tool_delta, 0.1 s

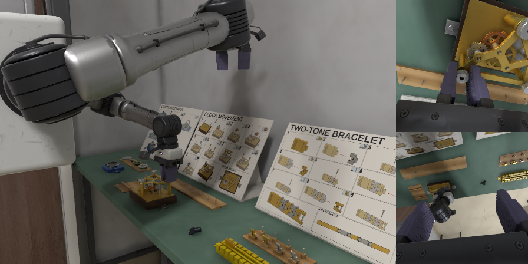R 109 -27 1020, 0 100 0, 54 0 -84, 94. L -103 335 1033, 0 100 0, -61 0 79, 18. Base. Camera 424, 0 17 98, 100 2 0

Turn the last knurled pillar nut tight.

R500500500 L499500500500500561482 B500500500
